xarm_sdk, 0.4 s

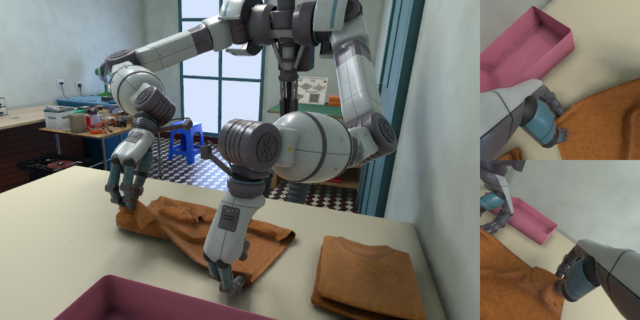R 752 -45 918, 20 4 -98, 95 25 20, 0, tips 22 50 151, 30 70 154, 6 70 153. L 751 249 856, -48 -4 -88, -87 -7 48, 30, tips 22 -34 153, 30 -83 155, 6 -84 154. Base. Camera 1207 520 1245, -82 -49 -31, -52 85 3
right.set_servo_cartesian([752.2, -44.8, 918.5, 168.4, 0.4, 104.4])
right.set_gripper_position(0)
right.move_thumb(22.5, 50.4, 151.1)
right.move_index(29.8, 70.5, 153.5)
right.move_middle(6.0, 69.9, 152.8)
left.set_servo_cartesian([751.2, 249.2, 855.8, 151.1, 0.2, -85.2])
left.set_gripper_position(212)
left.move_thumb(21.6, -33.5, 153.3)
left.move_index(30.1, -83.3, 154.6)
left.move_middle(5.5, -84.1, 154.5)
base.move(0.0, 0.0, 0.0)

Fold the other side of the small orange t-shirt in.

right.set_servo_cartesian([751.9, -44.8, 918.5, 168.4, 0.4, 104.4])
right.move_thumb(23.3, 58.8, 148.0)
right.move_index(29.4, 62.6, 150.7)
right.move_middle(6.1, 67.8, 152.0)
left.set_servo_cartesian([753.5, 249.1, 851.7, 155.9, 0.4, -85.5])
left.set_gripper_position(147)
left.move_thumb(21.6, -38.6, 153.2)
left.move_index(30.1, -77.4, 154.5)
left.move_middle(5.5, -77.6, 154.3)
